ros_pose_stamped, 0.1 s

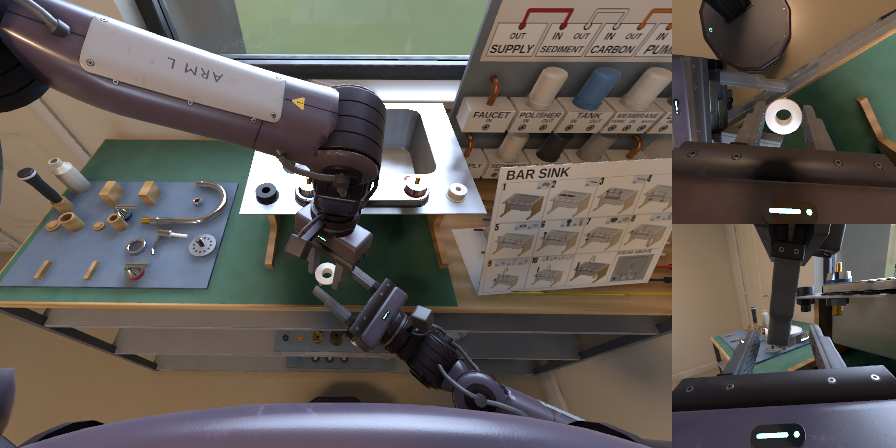R 355 6 184, 59 78 19, 80 -61 0, 57. L 359 17 197, -17 12 -98, 60 80 0, 41. Base. Head 0 53. Camera 128 -1 646, 60 0 -80, 0 -100 0
right_pose: {position: {x: 0.3549, y: 0.0061, z: 0.1838}, orientation: {x: -0.570, y: -0.283, z: -0.691, w: 0.342}}
right_gripper: {position: 0.0567}
left_pose: {position: {x: 0.3587, y: 0.0169, z: 0.1967}, orientation: {x: -0.314, y: -0.944, z: -0.031, w: 0.100}}
left_gripper: {position: 0.0407}
base: {forward: 0.0000, left: 0.0000, turn_left: 0.000}
head: {pan: 0.001, tilt: 0.925}

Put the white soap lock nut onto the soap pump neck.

right_pose: {position: {x: 0.3611, y: 0.0142, z: 0.1832}, orientation: {x: -0.571, y: -0.284, z: -0.691, w: 0.342}}
left_pose: {position: {x: 0.3586, y: 0.0169, z: 0.1967}, orientation: {x: -0.314, y: -0.944, z: -0.031, w: 0.100}}
left_gripper: {position: 0.0308}
base: {forward: 0.0000, left: 0.0002, turn_left: 0.000}
